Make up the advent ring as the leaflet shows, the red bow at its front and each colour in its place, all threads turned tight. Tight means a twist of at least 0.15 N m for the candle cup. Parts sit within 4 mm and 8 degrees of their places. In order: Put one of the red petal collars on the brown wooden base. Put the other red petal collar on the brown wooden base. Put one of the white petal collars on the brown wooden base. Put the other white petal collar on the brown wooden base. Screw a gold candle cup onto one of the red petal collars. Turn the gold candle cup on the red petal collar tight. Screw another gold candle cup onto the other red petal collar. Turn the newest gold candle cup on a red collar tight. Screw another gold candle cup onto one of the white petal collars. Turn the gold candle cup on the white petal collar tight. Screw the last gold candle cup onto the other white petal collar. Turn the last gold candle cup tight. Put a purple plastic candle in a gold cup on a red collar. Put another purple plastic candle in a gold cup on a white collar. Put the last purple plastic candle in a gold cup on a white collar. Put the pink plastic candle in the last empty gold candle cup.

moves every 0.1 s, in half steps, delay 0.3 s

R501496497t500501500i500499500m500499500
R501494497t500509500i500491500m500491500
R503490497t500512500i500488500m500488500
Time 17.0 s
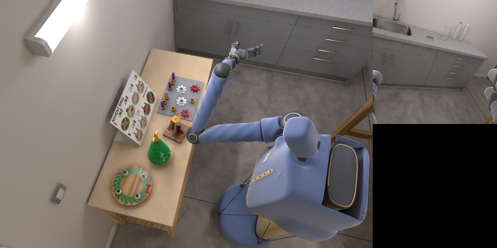C561 R598790551554529579584472454152t500408677i515590678m485590678e519848425

Rt500511500i500489500m500489500
Rt500509499i500490499m500490499
R500496496t500507500i500489500m500489500
Rt500506500i500489500m500489500
Rt500506500i500489500m500489500
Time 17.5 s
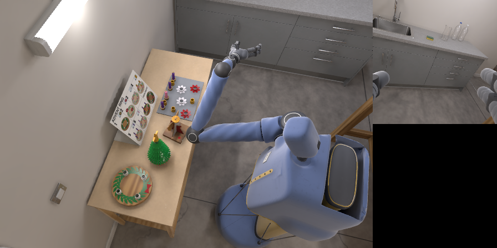C561 R599789551554530579584472454132t500422677i515576679m485576679e519847425

Rt500507500i500489500m500489500
Rt500507500i500489500m500489500
R502494495t500508500i500489500m500489500
R504494494t500508500i500489500m500489500
Rt500509500i500488500m500488500
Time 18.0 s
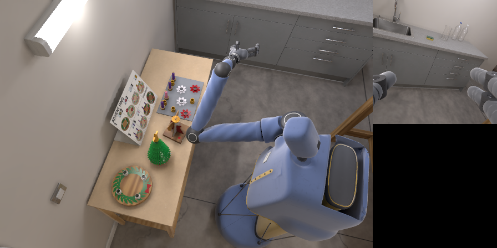C561 R598789551554529579584472454105t500432677i515559678m485559678e519847425

Rt500509500i500488500m500488500
R501496497t500509500i500488500m500488500
Rt500509500i500488500m500488500
Rt500510500i500488500m500488500
R503488497t500511500i500494500m500494500e503496501
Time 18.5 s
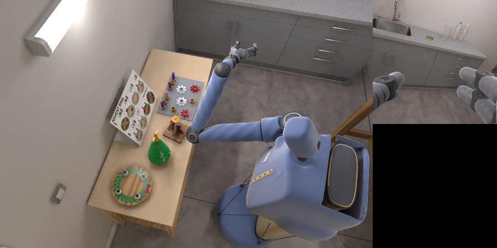C561 R599789551554529579584472454075t500445677i515543678m485543678e518847425

R503476497t500512500i500495500m500495500e503484501
R502462495t500512500e502470499
R500452496t500501500e500460500
R501442497t500506498i500494498m500494498e498450505
R501444497t500505500i500499500m500499500e498452505
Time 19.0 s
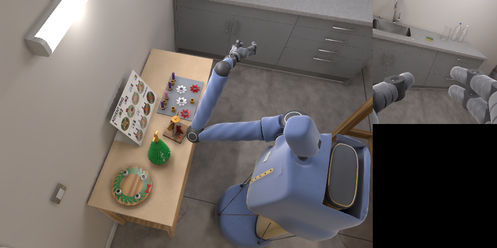C561 R599786551554529579584472454051t500459677i515532678m485532678e518845425

R503450497t500508499i500496499m500496499e499458503
R501454497t500511498i500494499m500494499e501462502
R501456497t500514496i500490497m500490497e503464501
R500454496t500499501i500504501m500504501e503462501
R502454495t500494502e502462499
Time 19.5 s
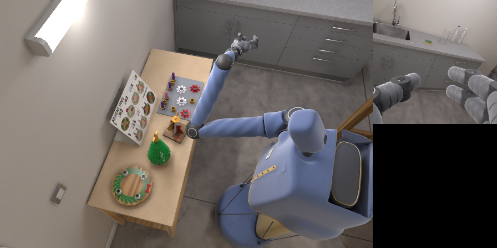C561 R599772551554529579584472454035t500469676i515527677m485527677e518830426

R503454497i500508502m500508502e502460499
R503454497e503462501
R503454497e503462501
R501452497e503460501
R501456497e504462498
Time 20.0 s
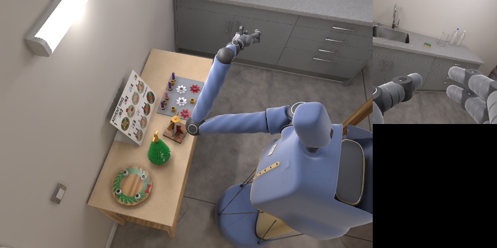C561 R599761551554529579584472454039t500469676i515530678m485530678e518819426

R502464495e506470495
R502476495
hold
hold
hold
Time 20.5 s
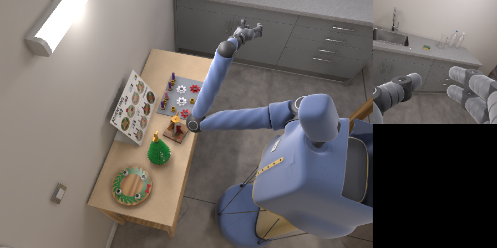C561 R599751551554529579584472454039t500468677i515530678m485530678e518809425

hold
hold
R493486494505508496500
R481476493507516490500
R470468492509524485500
R466462494511530482500
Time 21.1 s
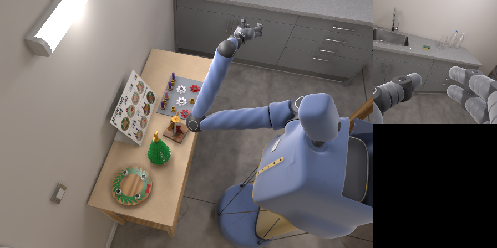C561 R599751551554529579584472453039t500468677i515530678m485530678e519810425

R464462493513532481500
R466462494513532481500
R468460493514532478500
R466462494514532478500
R466464494514532478500
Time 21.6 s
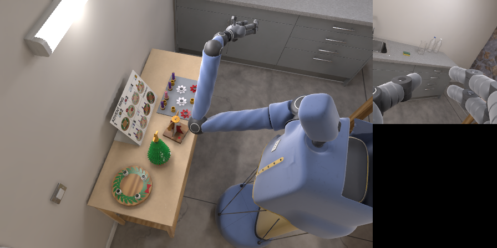C561 R590743549575513565565466432039t500468677i515530678m485530678e522817426

R466466494513530481500
R466468494513530481500
R467468495514530478500
R470468496514530478500
R470468496514530478500
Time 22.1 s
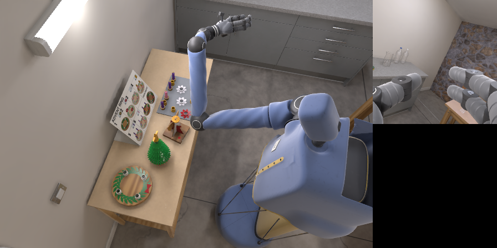C561 R581733548590491542537465414039t500468677i515530678m485530678e525819435

R471468494514530478500
R471468494513530476500
R471470494515530475500
R473470495516530477500
R475470494514530478500
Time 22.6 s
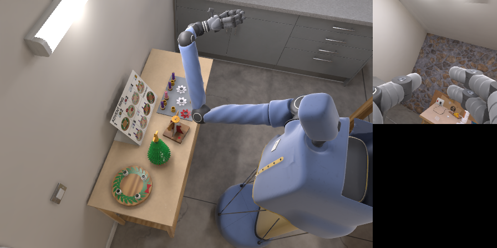C561 R572725547594469514506472404039t500468677i515530678m485530678e527817447

R476470491513530476500
R474472492515528475500
R477472493515528475500
R477472493513530476500
R479472492513530476500
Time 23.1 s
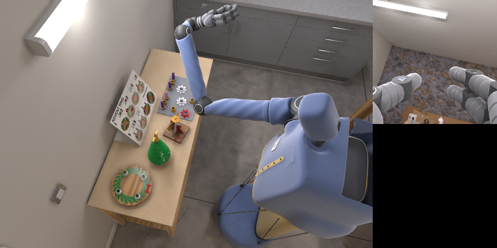C561 R563718545585450486476487404039t500468677i515530678m485530678e531814460

R479474492515528475500
R481476491515528475500
R482482489514530474500e566526575
R483486488514530474500e590542586
R485492487514528474500e609548593
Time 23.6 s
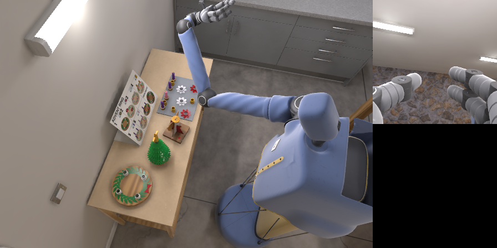C561 R555712544566437459452506412039t500468677i515530678m485530678e539815475

R486494484514528474500e615538597
R487500482512526473500e617524596
R488500479512526473500
R492502482510522478500
R498500486509516485500e572496551
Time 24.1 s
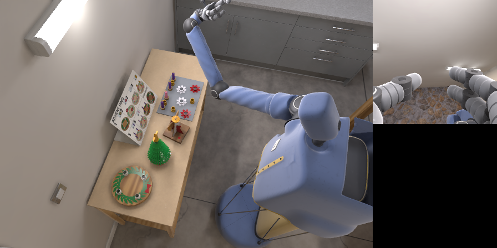C561 R549710541538431438437529428039t500468677i515530678m485530678e567824499

R498500486508512490500e583500547
R497500484507512490500e606496557
R499500487506510489500e611488559
R499504487507512486500e606476557
R495510485509514485500e611468554
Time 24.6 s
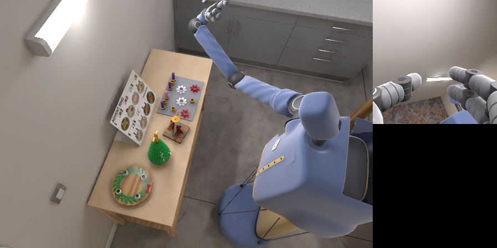C561 R546712538518431429432544441039t500468677i515530678m485530678e596823518

R493510485508514483500e616460550
R492512484509514482500e610456544
R490522483510516480500e618446540
R490530483512518479500e622438536
R491536484513520476500e622432530
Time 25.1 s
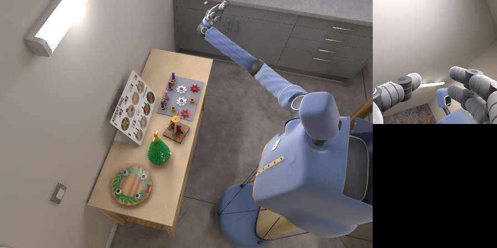C561 R544716536502434425433556450039t500468677i515530678m485530678e629811534

R489542485515520475500e621426523
R489546485515522475500e617414519
R490548483517522475500e614404513
R492550482516522473500
R492550482514522474500
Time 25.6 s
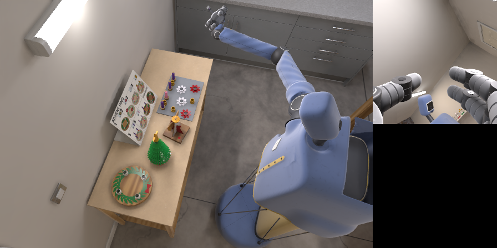C561 R540725533480443420438571465039t500468677i515530678m485530678e655795541

R492552484516522473500
R492556484515522471500
R494558483515524471500
R494560483517524470500
R496560482517524470500
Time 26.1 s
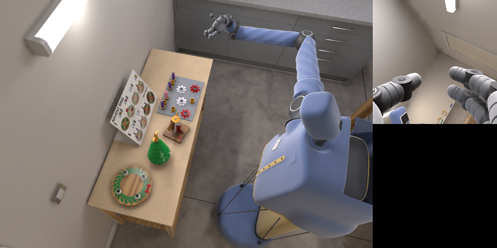C561 R536741530452463420453587487039t500468677i515530678m485530678e685759542

R497560479517526470500
R497562479517526470500
R497560479518524472500
R497562479518524472500
R498564481518524472500
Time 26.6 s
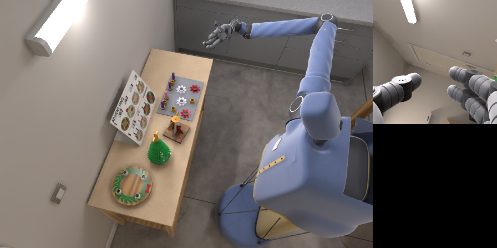C561 R534759526429488430476597507039t500468677i515530678m485530678e696726536

R500564480520524471500
R500560480520524471500
R499560478520524471500
R497562479518524472500
R498562481518524472500e465434481
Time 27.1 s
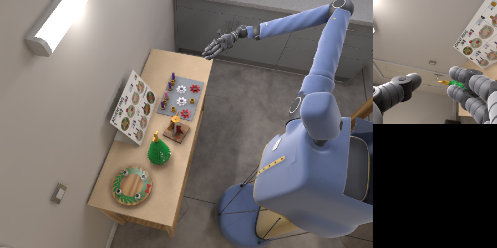C561 R533777522417516447503597524039t500468677i515530678m485530678e695700529

R498562481520522471500
R498562481520522471500
R498560481520522471500
R500560480520522471500e441458492
R499562478520520471500e428460496
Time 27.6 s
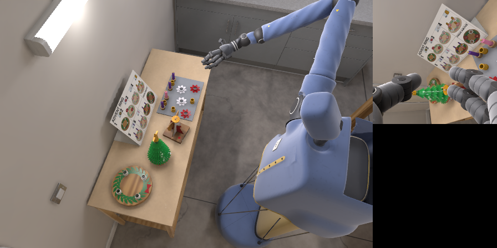C561 R532795518415544469533588535039t500468677i515530678m485530678e686684524

R497562479521520473500e418466498
R496562482522522472500
R498564481522522472500e404484507
R500560480521520473500e416510519
R501558484520518476500e421528525
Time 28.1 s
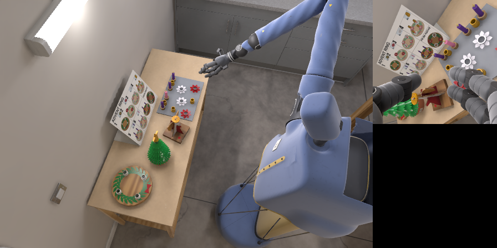C561 R531814515426567494559570540039t500468677i515530678m485530678e667674523

R502554486519516478500e416530523
R502550486519516478500e402526517
R500546487518516481500e381506500
R500542485516514482500e366490482
R498536486513510485500e381496480
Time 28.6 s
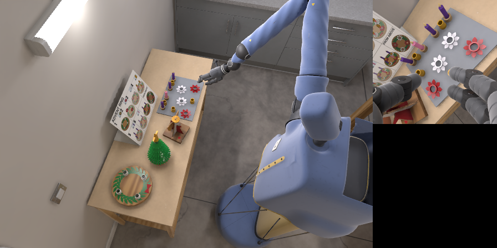C561 R531830512443580518579547539039t500468677i515530678m485530678e644678528

R499522489508506490500e429508493
hold
hold
hold
hold
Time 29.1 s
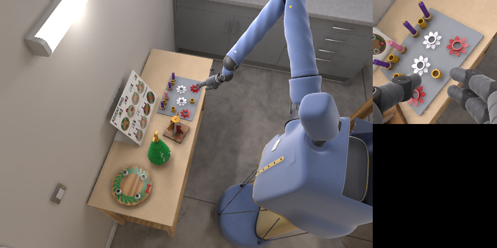C561 R531840510456584532588532536039t500468677i515530678m485530678e620677525

hold
hold
R503496501500502500500
R504494505
R505492506503502501500
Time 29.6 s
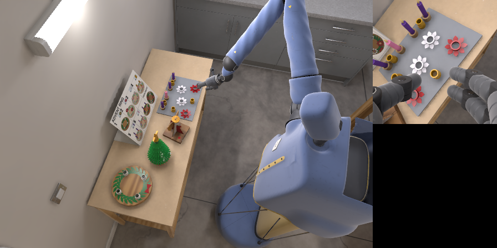C561 R532840510456584532588532536039t500468677i515530678m485530678e620677524

R505490506
R504490509
R505490511503502501500
R507490515
R507488515503502501500
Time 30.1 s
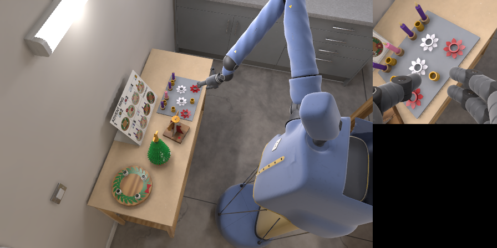C561 R532839513456584533588532535039t500468677i515530678m485530678e622676525

R508486518503502501500
R511484519503502501500
R512484521504504500500
R511484524504504500500
R511482524504504500500
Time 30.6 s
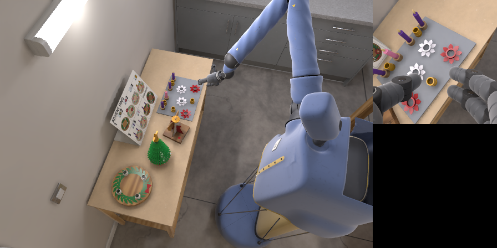C561 R534837517456583535588532535039t500468677i515530678m485530678e628676525

R514482526503504501500
R517482527505504502500
R517482527505504502500
R517480527504504500500e538508507
R518480529504504500500
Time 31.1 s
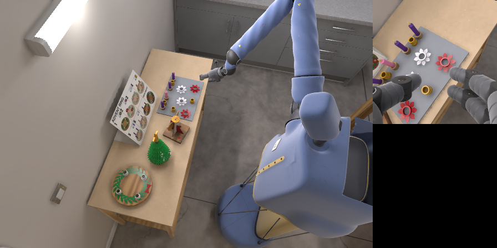C561 R537833525457581539589532532039t500468677i515530678m485530678e635675525

R519480531504504500500
R521480532504506500500
R521482532505506502500e544512509
R523482531505506502500e549516510
R524482533504506500500e548514509
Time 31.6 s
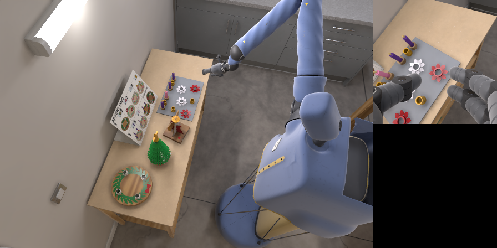C561 R542829534458580543590531531039t500468677i515530678m485530678e644674525

R524482533504506500500
R525484530
R527484529503506501500e549516506
R528484531503506501500e553522509
R529486530504506500500e548522509
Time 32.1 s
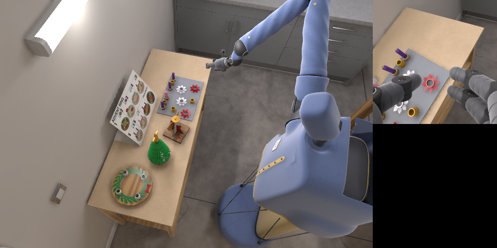C561 R548825543459578548591531527039t500468677i515530678m485530678e656676526

R529486529504506500500e547522507
R528490527503506501500e547524507
R530492526503506501500e547526507
R530492526e546528505
R529494524502506499500e547530507
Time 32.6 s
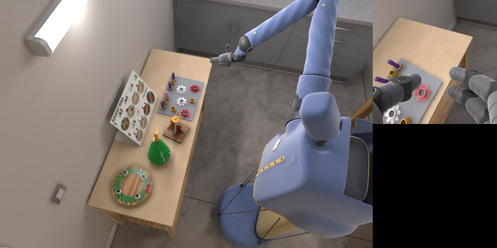C561 R555822552461576552592531524039t500468677i515530678m485530678e668680527

R529494524e545532506
R528498522502506499500e545534508
R527500521e545536506
R525502517500504500500e543538507
R525502515500504500500e541540508
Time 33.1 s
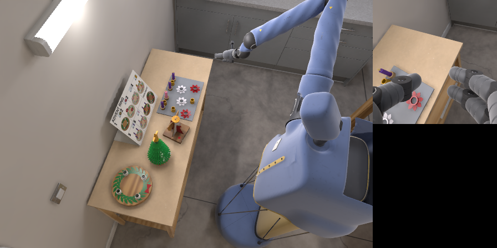C561 R562821559463576554593531520039t500468677i515530678m485530678e680686527

R522504514500504500500e541542508
R521508512e538544507
R520508510500502500500e536544506
R518508510499502498500e534544506
R514510507497502499500e528546507
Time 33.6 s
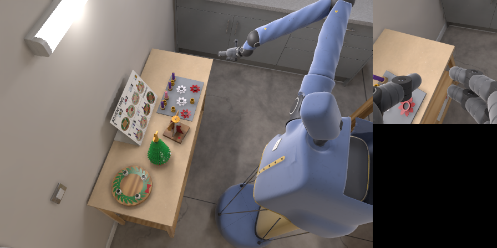C561 R569823564464576555593532517039t500468677i515530678m485530678e691695528

R511512506e528548507
R511516504e526548508
R507516501497500499500e521546508
R506516499e521550508
R504516498497500499500e519548507
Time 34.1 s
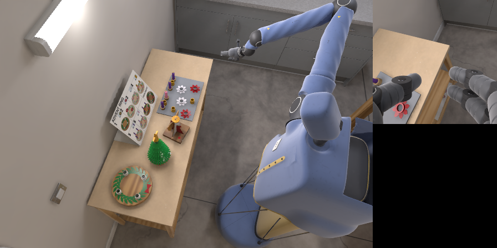C561 R573826567465577554594531516039t500468677i515530678m485530678e699706530

R500518496497498499500e514546507
R497518495e512544508
R497518493499496498500e506546508
R494518492498496496500e506544508
R493518490498496496500e506544508
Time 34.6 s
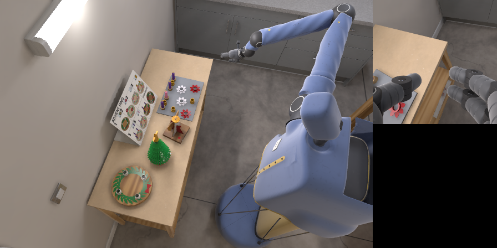C561 R573832567465578551594531516039t500468677i515530678m485530678e703718532

R492516488498494496500e503540507
R490516487498494496500e499536507
R490518487498494496500e501540506
R487518486500492496500e499540507
R486514484500492496500e494532507
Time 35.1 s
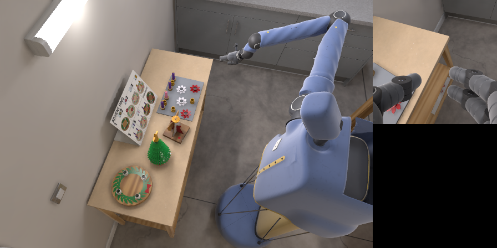C561 R571837566465580548594529520039t500468677i515530678m485530678e704729534

R485516483500492496500e489534509
R484514483500492496500e494530505
R482512484500490496500e490528507
R483514482500490496500e488530508
R479508483500490496500e484526509
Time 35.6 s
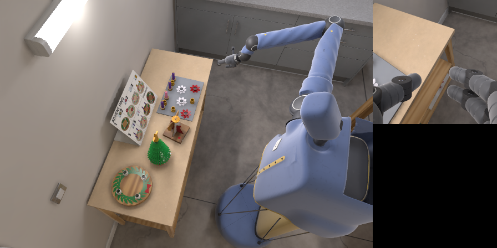C561 R567842563464582546593526527039t500468677i515530678m485530678e702739536

R478510481500490496500e485524507
R476508482502490495500e480524509
R476506482502490495500e480524509
R476504482503490497500e482518508
R476502482503488497500e485516505
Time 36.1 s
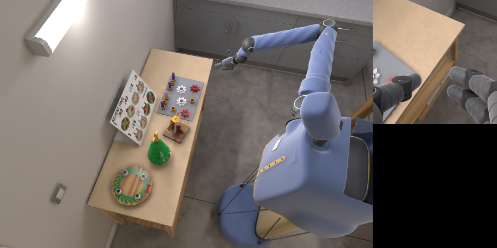C561 R562846559464583542591522535039t500468677i515530678m485530678e697746538

R476502482502488495500
R475500485502490495500
R475498485505490496500
R475498483505488496500
R477496484504488494500
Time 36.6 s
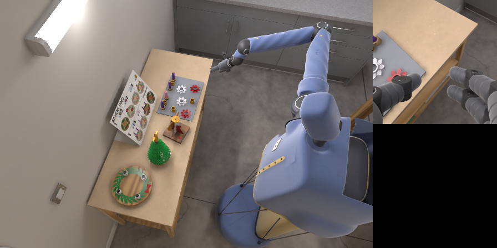C561 R555848555463584540588517545039t500468677i515530678m485530678e691752541

R478496486504490494500e477506506
R475494485505490496500
R476492487505490496500
R476492487505488496500e479508507
R477490489505488496500e479498507
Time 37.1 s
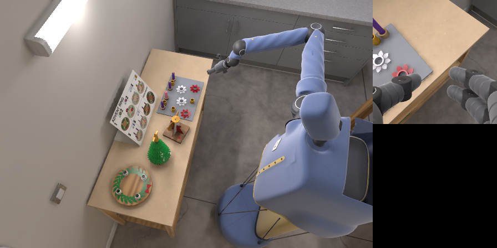C561 R549848552463584539584511554039t500468677i515530678m485530678e684754543

R477488489505490496500
R476488487506488495500
R477488489506490495500
R483488492505490496500e480490505
R483488492505490496500e479480503
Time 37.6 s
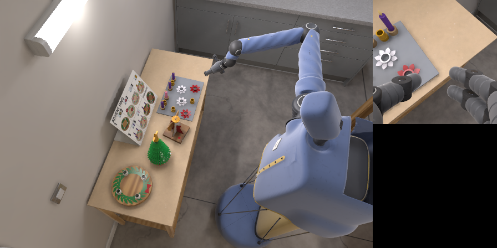C561 R543847550463584539578506562039t500468677i515530678m485530678e678756545

R481482491505490496500
R476478491506488495500
R477482493508488494500
R484484494506492495500
R489486494505494496500e484490503
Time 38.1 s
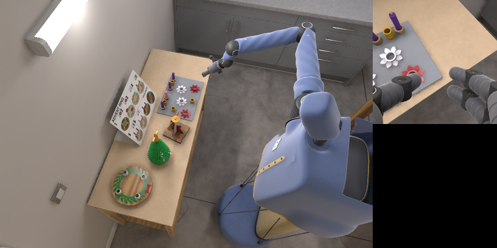C561 R539845549463584540574501567039t500468677i515530678m485530678e674755545

R489486494505494497500e487490501
R487486495505494497500e486490504
R489486494505494496500e486496502
R489484496505494496500e487492500
R491488495505494496500e489492501
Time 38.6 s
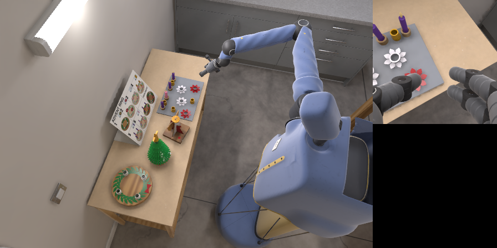C561 R534842548463583541568494573039t500468677i515530678m485530678e667751547

R492488497505494497500e494496501
R494488496504496498500e496494500
R494486496504496498500
R494486496504496498500
R494490496504496498500
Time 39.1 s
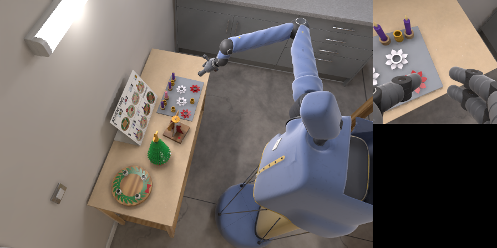C561 R531840548463583543563489576039t500468677i515530678m485530678e663749547

R495490498504496498500
R497490497
R497490497503498497500e493492499
Re493490499
R498492496502498499500
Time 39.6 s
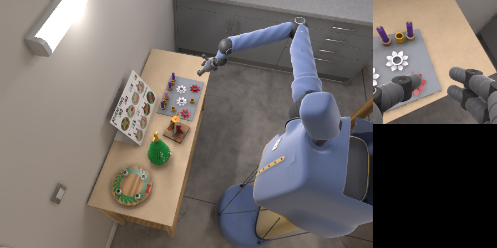C561 R529837548463582544561486578039t500468677i515530678m485530678e661748547

R499494498502498499500
R499490498
hold
hold
hold
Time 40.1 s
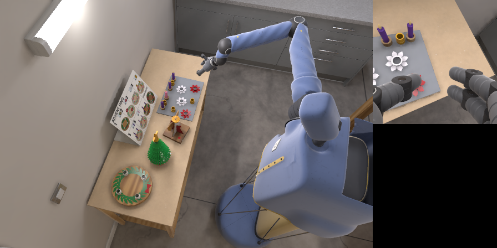C561 R528836548463582544559484579039t500468677i515530678m485530678e660747548

B500502499
B502509495
B506522489
B510536482
B514547476
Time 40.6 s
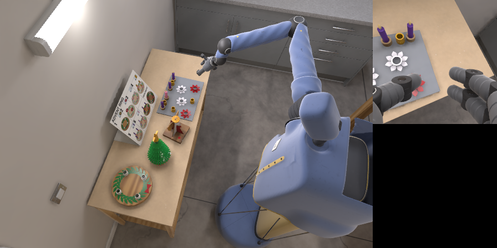C561 R529836548464582544559484579039t500468677i515530678m485530678e660747546

B516555472
B517560470
B516559470
B516555472
B513547476
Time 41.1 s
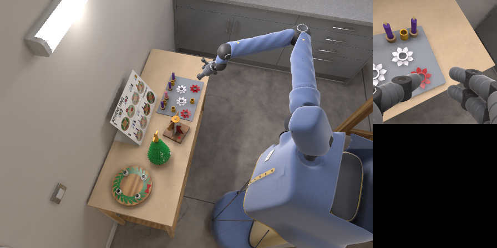C561 R530835535468582548566483573039t500468677i515530678m485530678e660746524

B510537481
B506523488
hold
hold
hold
